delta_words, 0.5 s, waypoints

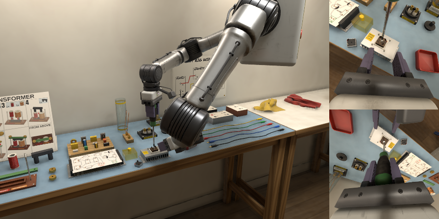R -59 364 1022, 0 100 0, -39 0 -92, 29. L -4 496 980, -60 53 60, 71 0 71, 47. Base. Camera 1398, -1 32 95, 100 2 0

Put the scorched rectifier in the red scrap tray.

R left 1 near 1 cw 59 close 29 L right 0 B500500500
